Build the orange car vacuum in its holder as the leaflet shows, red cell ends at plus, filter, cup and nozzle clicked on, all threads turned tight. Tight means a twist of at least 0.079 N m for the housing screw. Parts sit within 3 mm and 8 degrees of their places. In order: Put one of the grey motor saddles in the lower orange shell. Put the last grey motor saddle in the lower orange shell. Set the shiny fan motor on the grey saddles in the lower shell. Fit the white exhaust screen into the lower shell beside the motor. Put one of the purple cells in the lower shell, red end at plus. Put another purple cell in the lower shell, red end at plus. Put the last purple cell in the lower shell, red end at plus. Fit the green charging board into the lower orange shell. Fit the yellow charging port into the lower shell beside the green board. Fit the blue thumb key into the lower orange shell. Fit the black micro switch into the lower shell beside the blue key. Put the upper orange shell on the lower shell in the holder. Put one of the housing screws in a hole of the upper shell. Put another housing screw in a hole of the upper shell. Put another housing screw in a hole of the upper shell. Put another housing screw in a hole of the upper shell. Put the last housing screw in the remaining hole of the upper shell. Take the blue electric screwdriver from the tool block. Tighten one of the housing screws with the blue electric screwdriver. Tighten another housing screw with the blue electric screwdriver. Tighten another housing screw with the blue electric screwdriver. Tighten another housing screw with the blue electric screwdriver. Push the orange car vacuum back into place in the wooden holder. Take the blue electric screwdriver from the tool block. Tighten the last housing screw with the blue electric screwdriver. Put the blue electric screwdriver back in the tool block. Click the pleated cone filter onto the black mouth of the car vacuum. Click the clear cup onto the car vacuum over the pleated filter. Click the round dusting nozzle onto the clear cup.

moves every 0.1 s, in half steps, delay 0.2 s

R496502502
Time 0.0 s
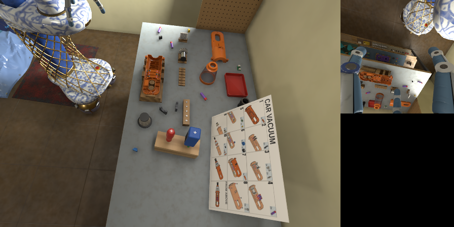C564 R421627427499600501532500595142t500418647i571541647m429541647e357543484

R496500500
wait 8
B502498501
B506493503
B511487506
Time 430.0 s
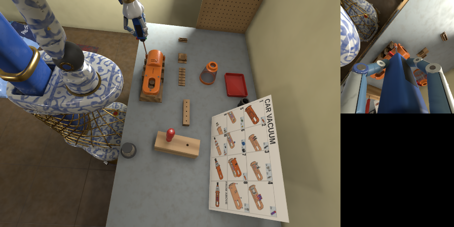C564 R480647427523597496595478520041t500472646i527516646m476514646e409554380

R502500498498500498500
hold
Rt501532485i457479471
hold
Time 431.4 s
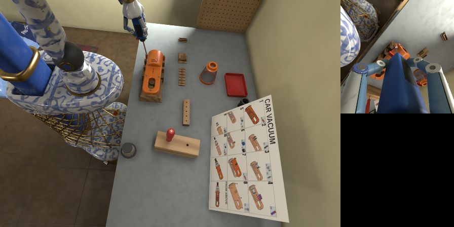C564 R480647427523597496596478520041t500472646i527516646m476514646e409554380

hold
R504500496500500498500
hold
R502500498
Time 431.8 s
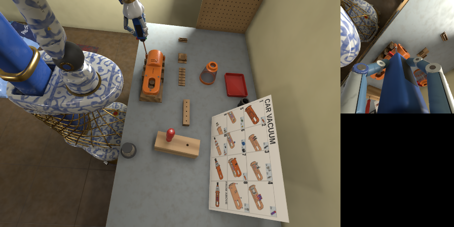C564 R480647427523597496596478519041t500472646i527515646m477514646e409554380

hold
hold
hold
hold
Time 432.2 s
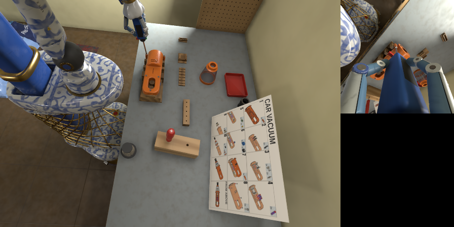C564 R480647427522597497596479520041t500472646i527515646m477515646e409554380

Rt501531485i453482470m539473459
Rt501529486i449485469m536476463
Rt502525487i445488468m533479468
Rt502523487
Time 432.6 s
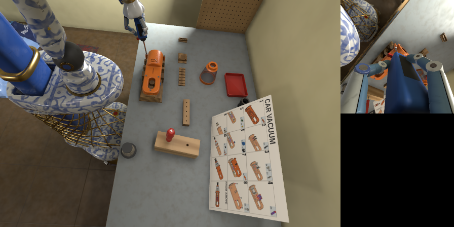C564 R480647427523597496595478521036t500477645i535510646m484510641e409554380

Rt502523488i444490467
R500500496502504502500t502522488
R502498496507504507500t502522488i443491466
R504496496507504511500t502522488
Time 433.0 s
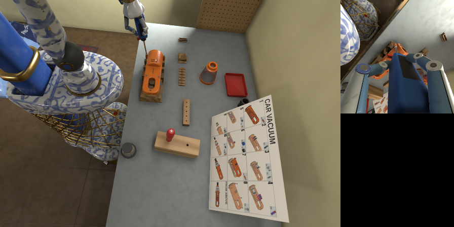C564 R480647427523597496595478522036t500478645i535510646m484510641e409554380

R504494498505500511500t502522488
R504494500503494512500t502522489i444491466
R504492500503488512500t502522489
R504492500501482510500t502522489m535479469
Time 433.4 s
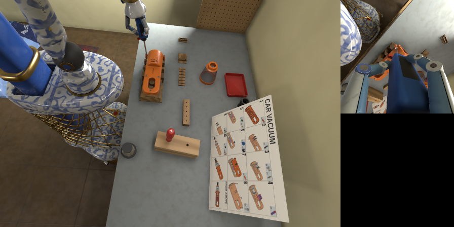C564 R481646427518598498596483523036t500478645i534511646m482510641e411554380

R502494500501476506500t502522488m535481469
R500494500498472504500t502522488i446487465
R500494500498472502500t502522488i447484463m537484470
R500496500498472502500t502522488i449481462m539486470
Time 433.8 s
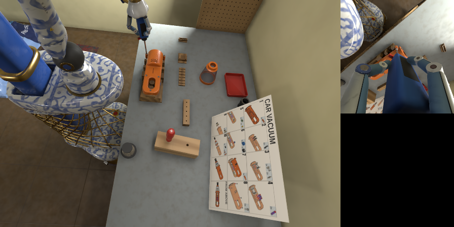C564 R482645427512599500592489538036t500478645i530516647m479506641e414554380

R500496500498472502500t502522488i452479463m540488471
R502496498500472500500t502522488i454476463m542491471
R502496498500472500500t502522488i456473461m543493471
R500496500498472500500t502521489i457471461m544495472
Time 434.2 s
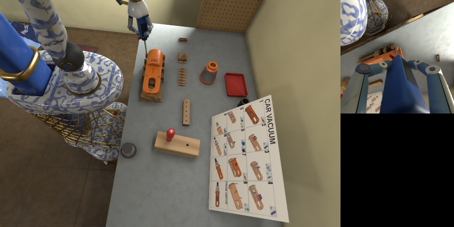C564 R482645427511599500581491558036t500477645i522521646m475501641e415554380

R500496502498472500500t502521489i460469463m545497472
R500498500498480500500t501521489i463468465m546500473
R500498500500492500500t501521489i464468466m547501473
R500498500t501521489i464468466m547502473
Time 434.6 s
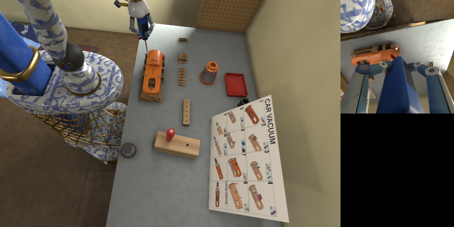C564 R482645427510599501566492575036t500478645i518523645m473499641e415554380

hold
Rt501522488i464468466m547504474
Rt501523488i464468467
hold
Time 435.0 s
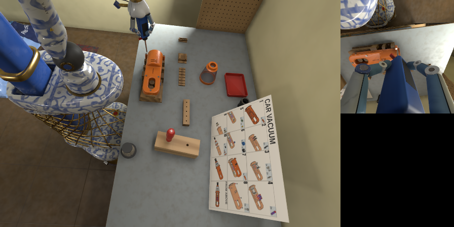C564 R482645427510599502563492577036t500477645i520520645m474499641e415554380

R502486496500502500500t501523487i462471467m545503474
R505470487500506502500t501523487i456475466m542499475
R514464464502518502500t501521489i450481466m538494476
R529468436502534502500t501520490i448484466m535490476
